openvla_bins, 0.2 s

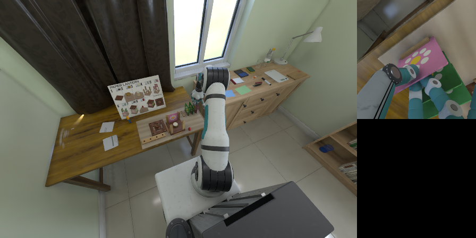R 152 -138 1061, -6 62 78, -93 26 -28, 1, tips 0 -8 147, 112 -37 129, 6 6 150, -7 6 150, -110 -36 132. Base. Head -22 53. Camera 1621, 0 -60 -80

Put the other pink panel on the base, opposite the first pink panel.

128 127 126 128 128 128 0 128 132 126 125 129 131 125 125 126 131 125 126 133 130 133 128 128 128 128 128
